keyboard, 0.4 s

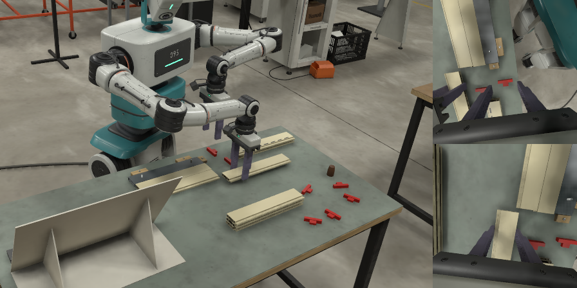R 160 980 1492, 0 100 0, -57 0 82, 55. L 56 908 1642, 0 100 0, -57 0 82, 68. Base. Camera 1006, 4 50 86, 100 -8 0

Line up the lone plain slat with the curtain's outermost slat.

R> a9 f11 s6 x11
